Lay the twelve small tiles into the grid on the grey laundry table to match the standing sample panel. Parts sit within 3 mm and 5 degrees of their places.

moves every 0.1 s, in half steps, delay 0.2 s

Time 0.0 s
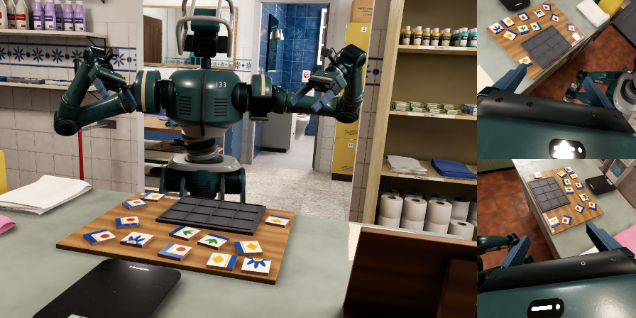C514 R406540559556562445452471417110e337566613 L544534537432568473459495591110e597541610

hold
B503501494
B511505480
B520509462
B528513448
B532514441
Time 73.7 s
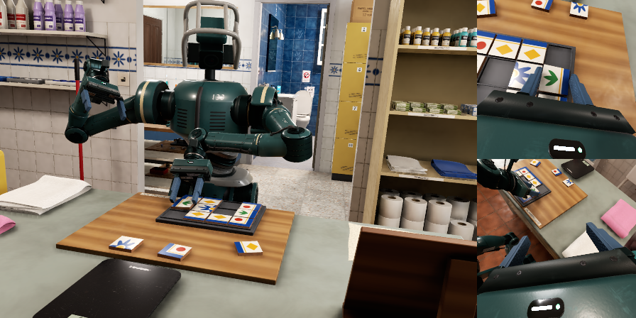C514 R395550557540562433432471432110e342576626 L463600503488565425403509523054e540559518

L500502500500498500508e496490498
L500500500500500500500
L500500500
hold
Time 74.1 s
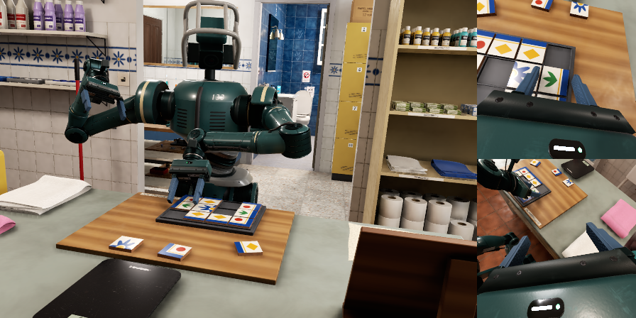C514 R395550557540562433432471432110e342576626 L463600503489565425403509522062e539556518

hold
L500488500500500500504e496480498
L498476496e495460495
L489478475500500502500e500466496
L480486447e500480498
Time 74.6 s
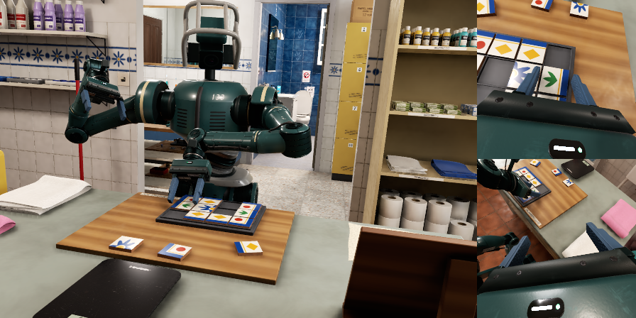C514 R395550557540562433432471432110e342576626 L463599503489565425403509522064e539554518

L471490422500500504500
L463490407499502506500
L459494401
L459498399500502504500
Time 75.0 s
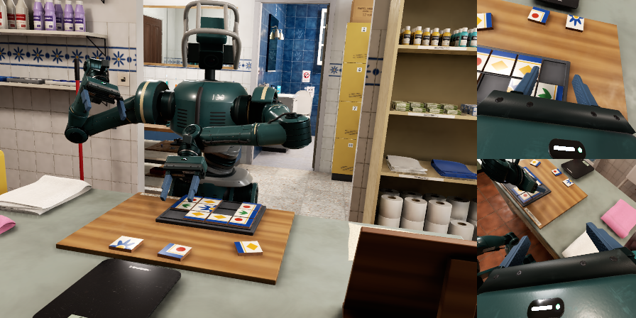C514 R395549557540562433432471432110e342575626 L459596493488565425403507522066e538549517

L459504399499502506500e464504496
L459508399499502506500e458502495
L459512399497500506500e452510498
L461516403497500506500e450518500
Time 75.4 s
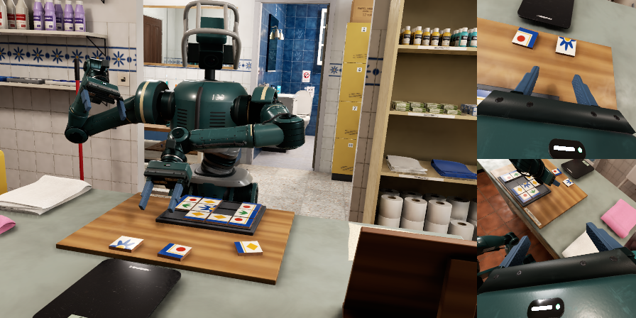C514 R395550557540562433432471432110e342575626 L449596468485564425403503523066e531549516

L471514424e454512501
L480514451500502502500
L489502475
L497502494
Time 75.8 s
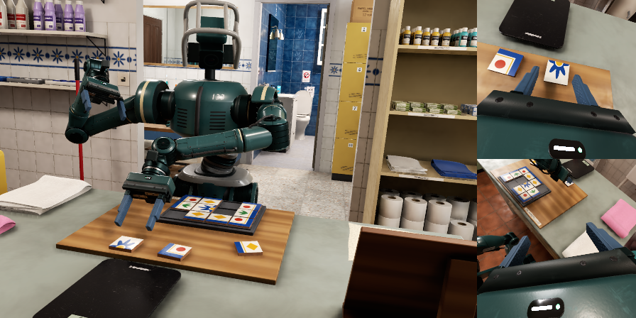C514 R395550557540562433432471432110e342576626 L442598451483563424403501522066e522552516

hold
hold
hold
hold
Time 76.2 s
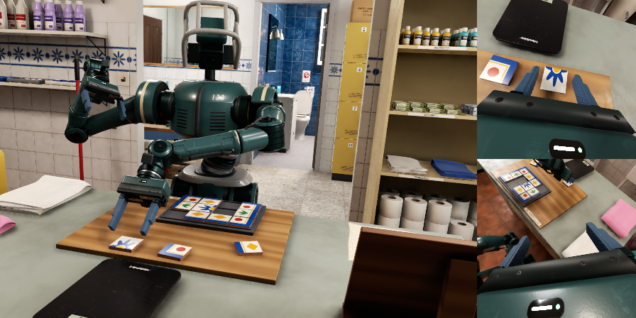C514 R395550557540562433432471432110e342576626 L441599448482563424403500523066e520552516

L498512496
L495522491
L495524493502500500500
L498518496
L500512498
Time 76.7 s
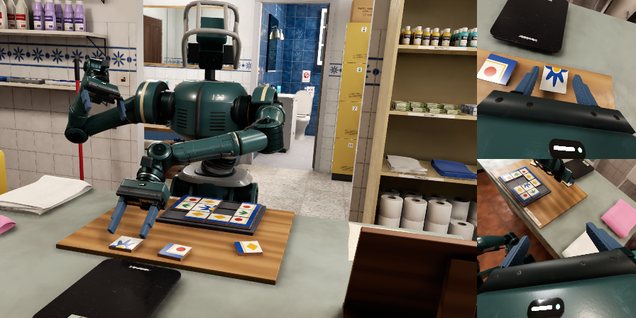C514 R395550557540562433432471432110e342576626 L440601447482563424403500523066e519554516

L500508500
L500504500
L500502500
L500502500500500500481
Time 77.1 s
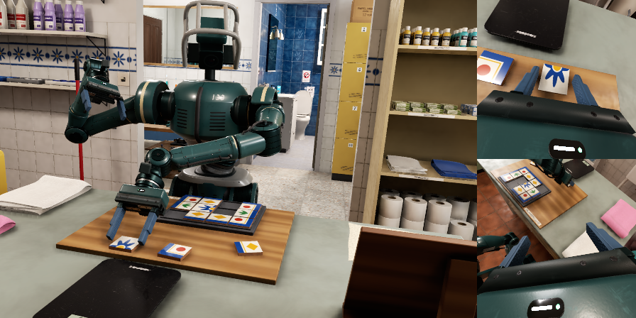C514 R395550557540562433432471432110e342576626 L440604447482564425403500523066e518555517

L500500500
hold
hold
L500496500
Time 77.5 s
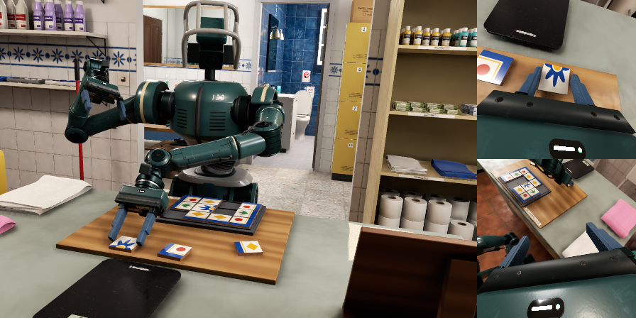C514 R395550557540562433432471432110e342576626 L440604447482564425403500523054e518555517

L500476500
L502456502500502500504
L511462511500510500500
L522482521500518500500
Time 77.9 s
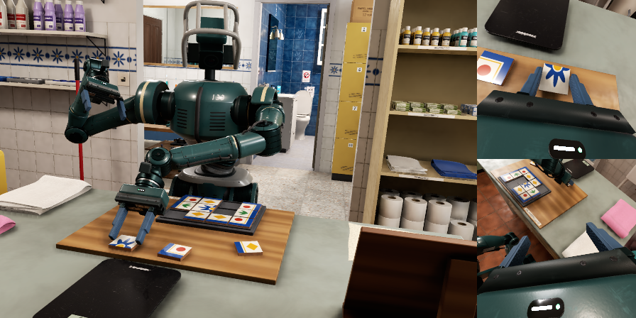C514 R395550557540562433432471432110e342576626 L440603447482564425403500523054e519555517

L533492532500528498500
L538490539500536498500
L541490543500538498500e587484510
L541492543500538498500e585480516
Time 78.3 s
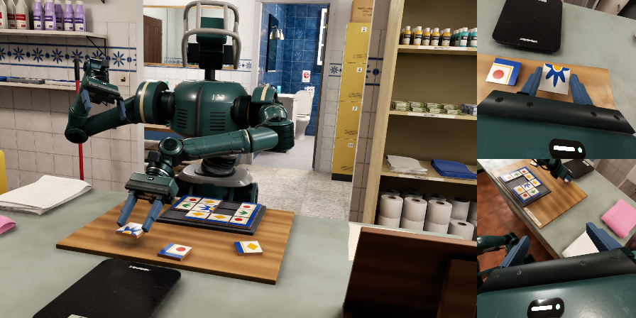C514 R395550557540562433432471432110e342576626 L445597452470564429408501539054e535551517

L541494543500538496500
L541494543500538496500
L541494543500538498500
L543494543500538498500
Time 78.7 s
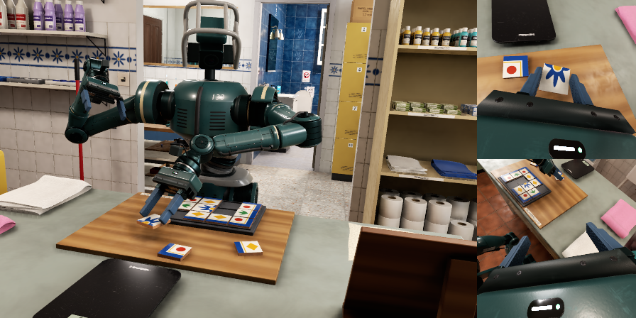C514 R395550557540562433432471432110e342576626 L453595460455564438420502560054e548548519

L543496543498536498500
L541500543498538496500
L541502543498538496500
L543502543498538498500
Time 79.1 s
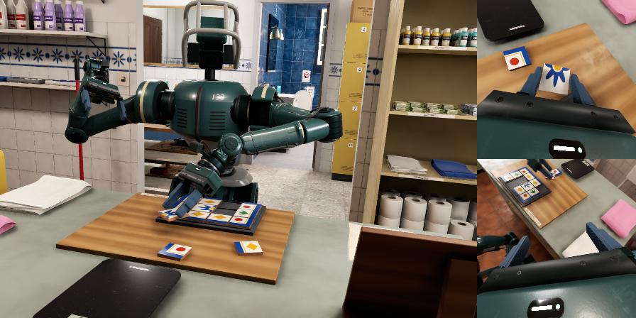C514 R395550557540562433432471432110e342576626 L463594470441565453440504580054e563544526

L543504543498538498500
L543504543498538498500
L541504545498538498500
L543506547498538498500
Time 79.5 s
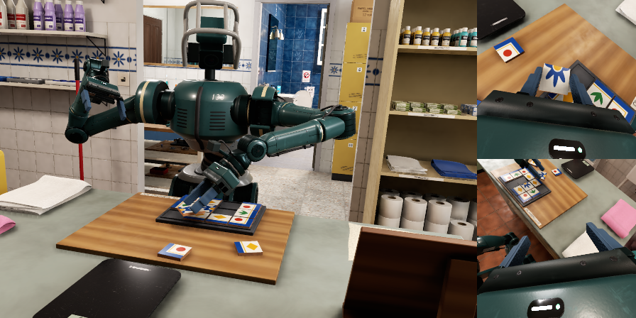C514 R395550557540562433432471432110e342576626 L472594479431566470465506593054e574544533

L543506545498540498500
L543506543498540498500
L543508543498538498500
L541508543496536498500
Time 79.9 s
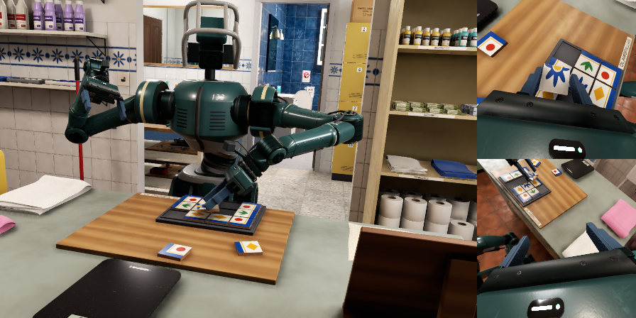C514 R395550557540562433432471432110e342576626 L481595489426566490492507599054e581548540

L532506534498528500500
L522504523500520500500
hold
L502500502
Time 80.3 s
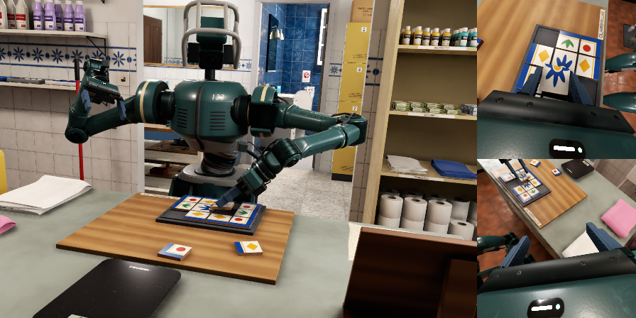C514 R395550557540562433432471432110e342576626 L490597497426567507517509598054e585550544

L500500500498500500500
hold
L500500500500500500500
hold
